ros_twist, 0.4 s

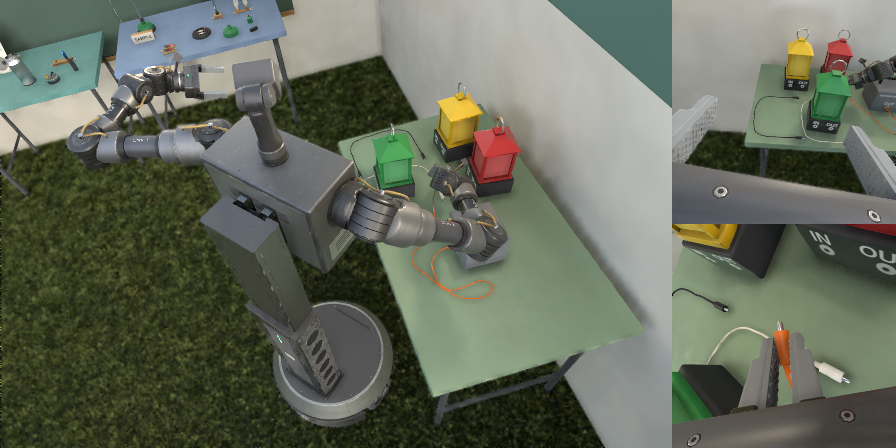R 634 -185 104, 66 26 -70, -2 -93 -37, 11. L 314 504 516, 72 -63 -29, -68 -72 -13, 110. Base. Camera -422 -636 1374, 42 43 -80, 58 -81 -13

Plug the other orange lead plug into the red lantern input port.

right_twist: {linear: {x: 0.043, y: -0.021, z: -0.011}, angular: {x: 0.15, y: 0.06, z: -0.69}}
right_gripper: {position: 0.000}
left_twist: {linear: {x: 0.000, y: 0.000, z: 0.000}, angular: {x: 0.00, y: 0.00, z: 0.00}}
left_gripper: {position: 0.110}
cmd_vel: {linear: {x: 0.000, y: 0.000}, angular: {z: 0.000}}
